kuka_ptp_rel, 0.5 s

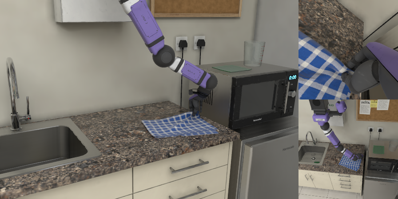R joints 18 23 46 -68 -51 -34, 435 47 924, -1 -2 -100, 22 97 -3, 0, tips 18 44 119, 22 59 122, 4 58 124, -13 52 120, -28 54 107. Torso joints 551. Base. Camera -541 -1158 1451, 48 83 -28, 87 -50 1

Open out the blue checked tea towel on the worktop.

GRIP(25.9)
SET_thumb({thumb_x -3.0, thumb_y -29.0, thumb_z 10.3})
SET_index({index_x -0.1, index_y 21.2, index_z 5.0})
SET_middle({middle_x -0.1, middle_y 14.2, middle_z 2.3})
SET_ring({ring_x 0.2, ring_y 10.0, ring_z 0.1})
SET_little({little_x 0.5, little_y 12.3, little_z 0.2})
